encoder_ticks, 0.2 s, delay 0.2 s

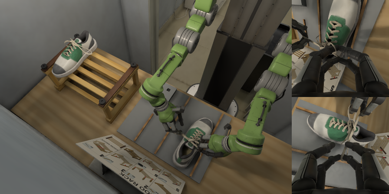R joints -1 -10 78 30 73 -117 25, 534 -52 121, 1 54 -84, 94 27 19, 23, tips 18 -20 147, 18 19 147, -18 7 145, -18 -5 142. L joints 0 -2 59 51 71 -129 -29, 553 89 121, 6 -42 -91, -12 90 -42, 0, tips 18 2 143, 18 -9 144, -18 -8 144, -18 3 141. Torso joints 755. Base. Camera 880 50 1024, -39 -30 -87, -55 84 -4
2035,1939,2933,2387,2874,712,2338,23,18,-20,147,18,19,147,-18,7,145,-18,-5,142,2043,2025,2720,2625,2860,585,1717,0,18,2,143,18,-9,144,-18,-8,144,-18,3,141,755,0,0,2048

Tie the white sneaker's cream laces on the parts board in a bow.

2038,1928,2929,2406,2879,714,2290,23,18,-19,147,18,20,147,-18,-3,140,-18,2,139,2045,2002,2729,2644,2844,603,1744,0,18,-2,141,18,2,139,-18,4,138,-18,-6,136,755,0,0,2048
